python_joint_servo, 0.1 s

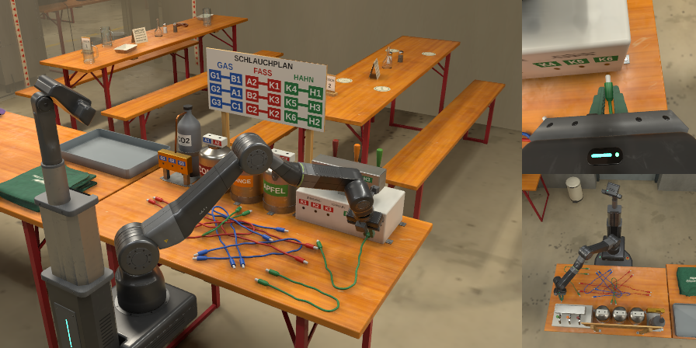R joints 39 62 44 25 52 -51, 668 -479 71, 52 0 -85, 1 -100 0, 14. Torso joints 374. Base. Camera -946 -1061 1099, 76 48 -43, 53 -85 -1
arm.servo_j([0.686, 1.076, 0.761, 0.434, 0.912, -0.895])
arm.gripper.move(0.014)
torso.move(0.374)
base.move(0.000, 0.000, 0.000)

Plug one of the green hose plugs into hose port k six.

arm.servo_j([0.681, 1.085, 0.745, 0.430, 0.916, -0.886])
arm.gripper.move(0.000)
